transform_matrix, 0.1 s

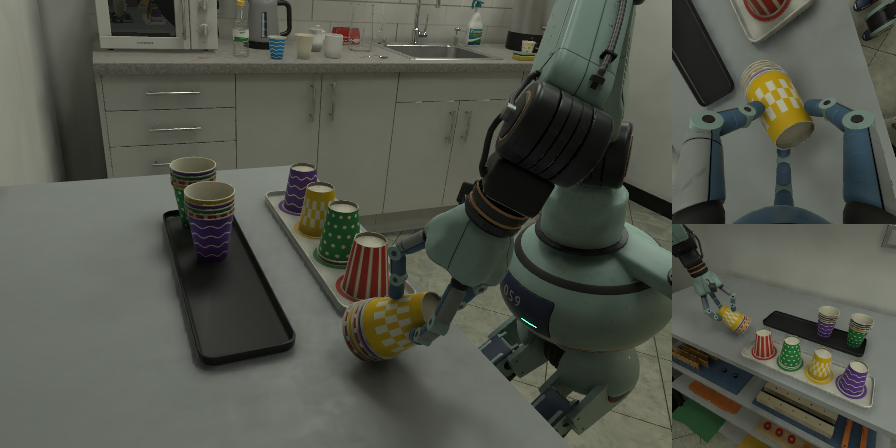R 445 238 947, 19 -32 -93, -48 79 -38, 53, tips 0 -33 146, 31 17 146, -31 17 146. Base. Camera 756 667 1306, -37 -82 -44, -92 38 7
matrix: -0.853 -0.485 0.193 0.445 -0.522 0.789 -0.324 0.238 0.005 -0.377 -0.926 0.947; gripper: 0.053; thumb: 0.000 -0.033 0.146; index: 0.031 0.017 0.146; middle: -0.031 0.017 0.146
base: 0.000 0.000 0.000

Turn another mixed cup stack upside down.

matrix: -0.852 -0.519 0.068 0.464 -0.523 0.843 -0.125 0.208 0.008 -0.142 -0.990 0.953; gripper: 0.038; thumb: 0.000 -0.030 0.145; index: 0.025 0.014 0.145; middle: -0.025 0.015 0.145
